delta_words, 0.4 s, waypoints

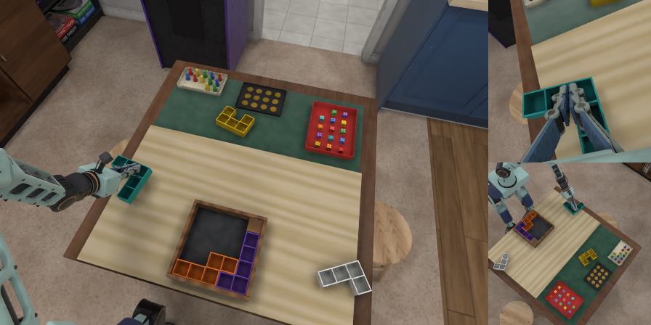R -360 803 436, 27 73 64, 92 1 -39, 2. Base. Camera 896, 1 87 50, 100 -1 0

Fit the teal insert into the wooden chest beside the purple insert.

R right 61 up 35 near 41 cw 15 close 2 B500500500
